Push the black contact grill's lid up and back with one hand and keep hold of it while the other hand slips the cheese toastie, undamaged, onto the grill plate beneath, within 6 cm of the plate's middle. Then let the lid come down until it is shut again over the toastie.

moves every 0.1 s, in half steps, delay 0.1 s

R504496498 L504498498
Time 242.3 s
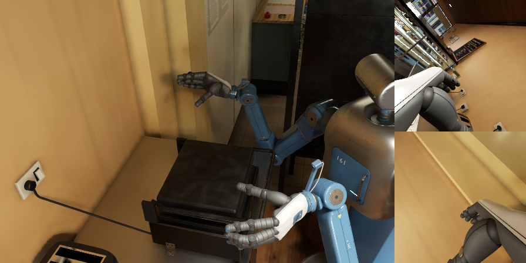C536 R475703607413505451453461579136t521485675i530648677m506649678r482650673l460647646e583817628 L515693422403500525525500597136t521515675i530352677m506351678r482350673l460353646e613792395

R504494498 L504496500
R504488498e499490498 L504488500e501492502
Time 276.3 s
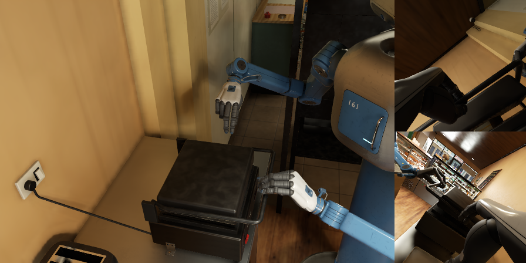C536 R522741588490594467474466410112t521499676i534633678m509633678r486557594l470555584e628742652 L544741493405517527517598495000t522443676i531422680m506431675r482430672l461416656e687757398

Lt499513500i500488496m500491501r499487501l501497499
Lt499517501i499484498m500484502r500484500l500491499
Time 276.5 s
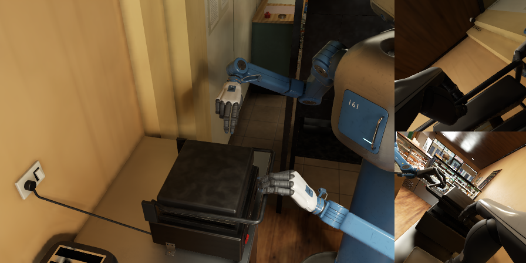C536 R523741588490594467474466410112t521499676i534633678m509633678r486557594l470555584e628742652 L545741493405517527517598495002t522446675i531419680m506425676r482425672l461413656e687757397

Lt500514501i499489499m500483502r501485500l500490500
Lt500509501i499494501m500486502r501488500l499488500
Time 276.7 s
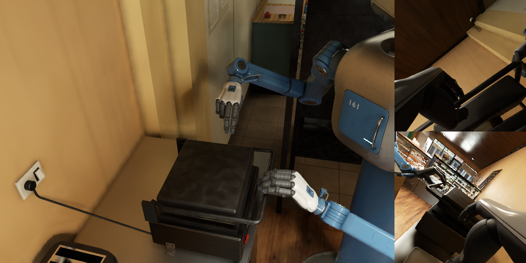C536 R523741588490594467474466410112t521499676i534633678m509633678r486557594l470555584e628742653 L545741493405517527517598495024t521458676i530408678m506416677r482414672l461408655e687757397

Lt500504500m500492500r500493500l500494500
Lt500501500r500496500l500498500
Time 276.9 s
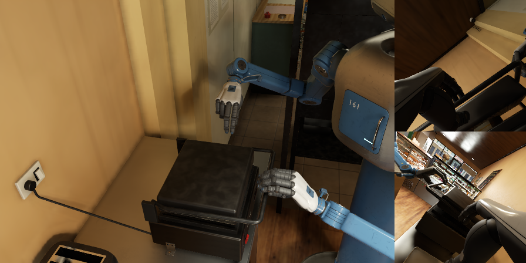C536 R523741588490594467474466410112t521499676i534633678m509633678r486557594l470555584e628742653 L545741493405517527517598495035t521463677i530405678m506407678r482406672l461401655e687757397

Lt500499500l500501500
hold
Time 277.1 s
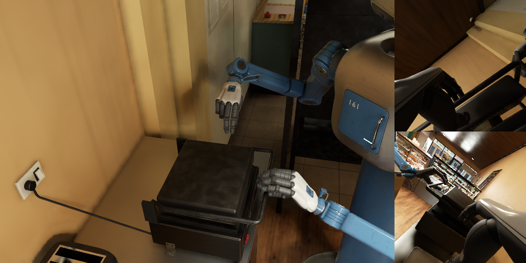C536 R522741588490594467474466410112t521499676i534633678m509633678r486557594l470555584e628742653 L545742493405517527517598495037t521463676i530405678m506405677r482404672l461400655e687757397

L506498498t500502501i500498500m500498501r500498500l500498500
L512496497t500506500i500494500m500494501r500494500l500495500
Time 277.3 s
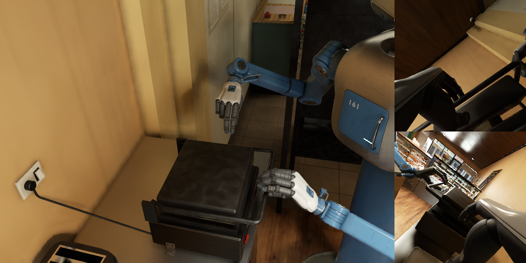C536 R523741588490594467474466410112t521499676i534633678m509633678r486557594l470555584e628742653 L545742493405517527517598495037t521463677i530404678m506404678r482403672l461400655e687757397

L520494496t500509500i500491500m500491500r500491500l500492500
L535492491t500509500i500491500m500491500r500491500l500491500
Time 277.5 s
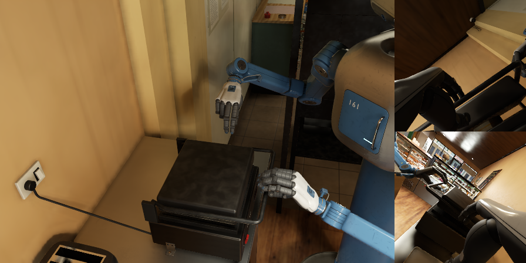C536 R522741588490594467474466410112t521499676i534633678m509633678r486557594l470555584e628742653 L547741493405518527517598495048t521468677i530399678m506399678r482398672l461396655e689756397

L548488486i500494500r500494500
L563482480
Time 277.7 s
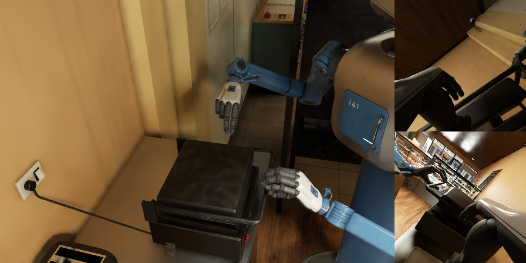C536 R522741588490594467474466410112t521499676i534633678m509633678r486557594l470555584e628742653 L551740492405518527517598495058t521473677i530394678m506394678r482393673l461390655e692754395

L576474479
L582470478
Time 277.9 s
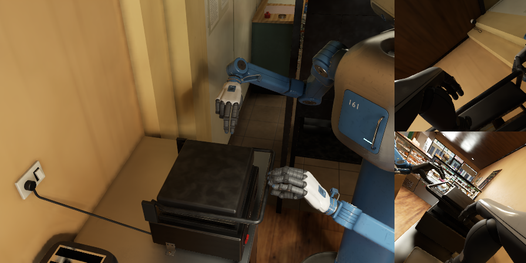C536 R523741588490594467474466410112t521499676i534633678m509633678r486557594l470555584e628742652 L558738489405518527517598495059t521474677i530393678m506393678r482392673l461390655e698751391

L582466478
L570468481
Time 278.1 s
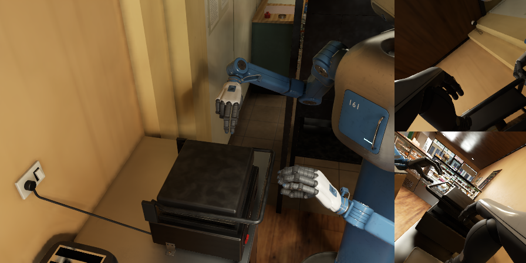C536 R523741588490594467474466410112t521499676i534633678m509633678r486557594l470555584e628742652 L567734487405518527517598495059t521474677i530393678m506393678r482392673l461390655e705746387

L555474485e543468479
L537484489
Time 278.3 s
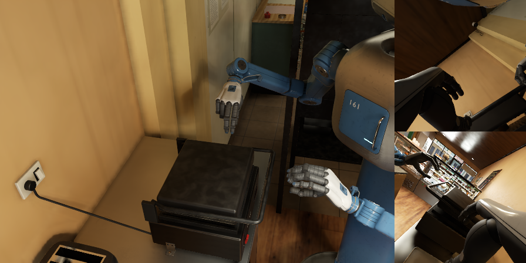C536 R523741588490594467474466410112t521499676i534633678m509633678r486557594l470555584e628742653 L573732485405518527517598495059t521474677i530393678m506393678r482392673l461390655e710742385

L525490493
L514494496
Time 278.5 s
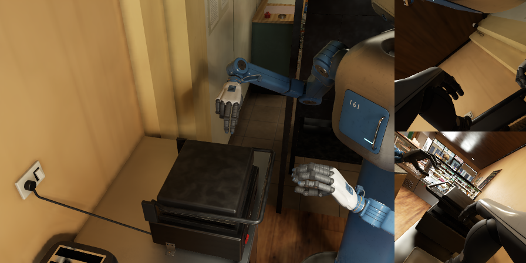C536 R523741588490594467474466410112t521499676i534633678m509633678r486557594l470555584e628742653 L575731485405518527517598495059t521474677i530393678m506393678r482392673l461390655e712740384

hold
L502498499
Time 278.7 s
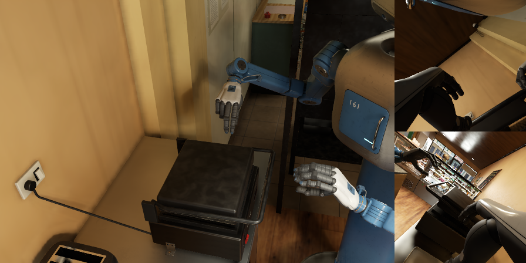C536 R522741588490594467474466410112t521499676i534633678m509633678r486557594l470555584e628742653 L576730484405518527517598495059t521474677i530393678m506393678r482392673l461390655e712740383

hold
hold
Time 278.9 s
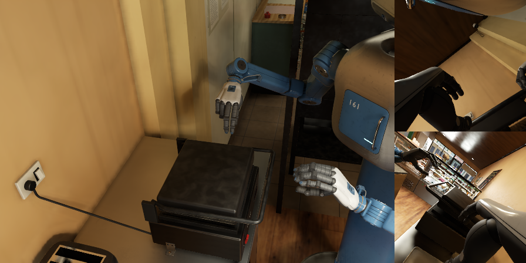C536 R522741588490594467474466410112t521499676i534633678m509633678r486557594l470555584e628742653 L576730484405517527517598495059t521474677i530393678m506393678r482392673l461390655e712740383

hold
hold
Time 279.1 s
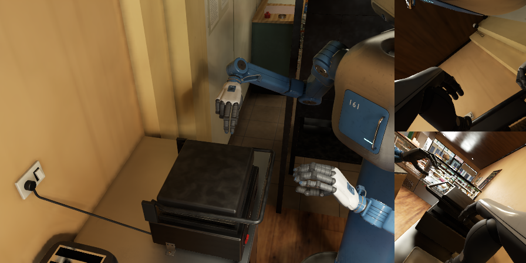C536 R522741588490594467474466410112t521499676i534633678m509633678r486557594l470555584e628742653 L576730484405517527517598495059t521474677i530393678m506393678r482392673l461390655e712740383

hold
hold
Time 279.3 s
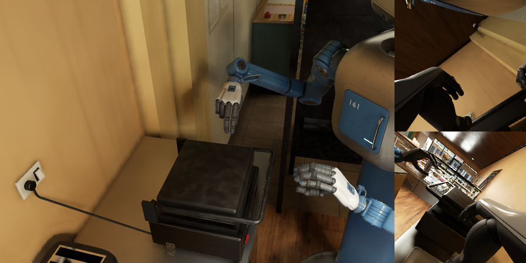C536 R523741588490594467474466410112t521499676i534633678m509633678r486557594l470555584e628742653 L576730484405517527517598495059t521474677i530393678m506393678r482392673l461390655e712740383

hold
hold
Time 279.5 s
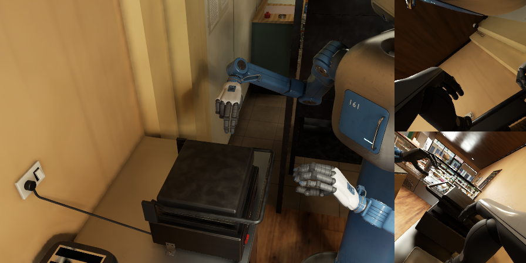C536 R523741588490594467474466410112t521499676i534633678m509633678r486557594l470555584e628742653 L576730484405517527517598495059t521474677i530393678m506393678r482392673l461390655e712740383

done
